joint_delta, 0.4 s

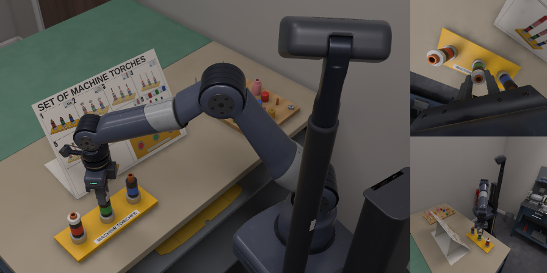R joints -52 44 66 0 70 -4, 389 428 113, 0 0 -100, 83 -56 0, 30. Torso joints 520. Base. Camera -514 693 1147, 62 -40 -67, -54 -84 0

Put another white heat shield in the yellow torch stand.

R500505504500491500470 B500500500
